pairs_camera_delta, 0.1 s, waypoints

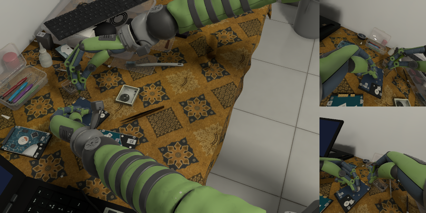R -191 -53 886, -46 78 42, -89 -40 -23, 0, tips 14 38 145, 23 46 143, 6 52 144. L -191 12 882, 9 -28 96, 100 4 -8, 0, tips 15 -32 146, 21 -51 144, 0 -33 81. Camera 1453, 0 -63 -78

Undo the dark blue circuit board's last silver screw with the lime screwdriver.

R: position x=+2 y=+0 z=+1 rotation rx=+1.1 ry=-6.7 rz=-9.8 thumb thumb_x=+2 thumb_y=+17 thumb_z=-2 index index_x=-2 index_y=-5 index_z=-2 middle middle_x=+0 middle_y=-15 middle_z=-7 | L: position x=+0 y=+2 z=+2 rotation rx=-0.5 ry=-0.6 rz=+0.7 thumb thumb_x=-4 thumb_y=+4 thumb_z=+0 index index_x=+1 index_y=+0 index_z=+0 middle middle_x=+0 middle_y=-1 middle_z=+0
